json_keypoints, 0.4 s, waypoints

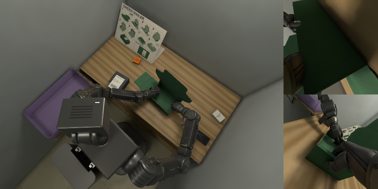R 493 -122 71, 2 18 -98, 8 98 18, 3, tips 11 30 103, 16 45 103, 5 46 104, -9 37 47, -19 35 43. L 535 75 55, 81 36 -47, -39 92 4, 0, tips 10 -32 103, 15 -42 104, 5 -42 105, -8 -36 47, -18 -35 43. Base. Camera 131 -141 1223, 23 22 -95, 70 -72 1
{"right": {"points": [490.6, -144.0, 189.1, 491.9, -133.8, 69.0, 493.8, -111.1, 73.2], "thumb": [11.1, 29.7, 103.3], "index": [15.7, 45.3, 103.2], "middle": [5.0, 45.7, 103.7], "ring": [-8.9, 36.5, 46.7], "little": [-18.6, 35.2, 42.7]}, "left": {"points": [438.1, 32.3, 111.8, 530.8, 84.7, 55.6, 538.6, 66.3, 54.9], "thumb": [10.4, -32.4, 103.4], "index": [14.7, -42.2, 104.3], "middle": [4.8, -42.3, 104.5], "ring": [-8.4, -35.7, 47.0], "little": [-18.2, -34.7, 42.9]}, "base": [0.0, 0.0, 0.000]}

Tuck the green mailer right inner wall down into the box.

{"right": {"points": [493.0, -127.7, 186.0, 492.7, -131.9, 65.7, 494.4, -112.0, 66.7], "thumb": [19.1, 67.8, 78.7], "index": [16.9, 32.0, 96.3], "middle": [3.1, 28.6, 91.7], "ring": [-9.2, 36.3, 47.7], "little": [-18.0, 34.9, 43.2]}, "left": {"points": [438.8, 33.2, 101.5, 533.6, 87.0, 50.3, 541.7, 68.7, 50.1], "thumb": [15.8, -60.8, 88.6], "index": [16.7, -29.4, 98.3], "middle": [3.9, -28.8, 96.0], "ring": [-9.0, -35.4, 47.2], "little": [-17.7, -33.9, 43.7]}}
